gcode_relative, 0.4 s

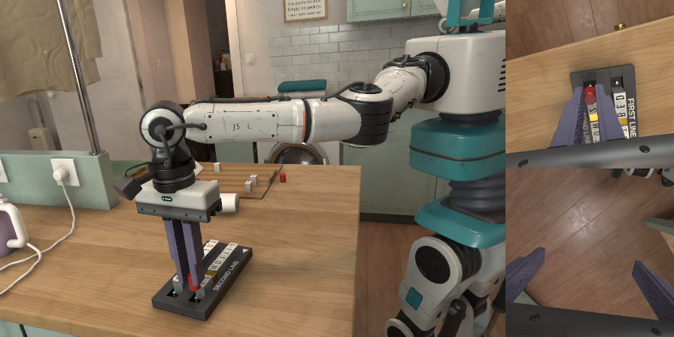R 374 -343 174, 0 0 -100, 0 100 0, 128. L -14 795 74, 0 -1 -100, 77 64 0, 17. Base. Camera -518 904 433, 85 -41 -34, -46 -89 -8

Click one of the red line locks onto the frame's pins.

T2 G91 G1 X0.0 Y-0.4 Z-6.4 A0.0 B0.0 C0.0 S0.0
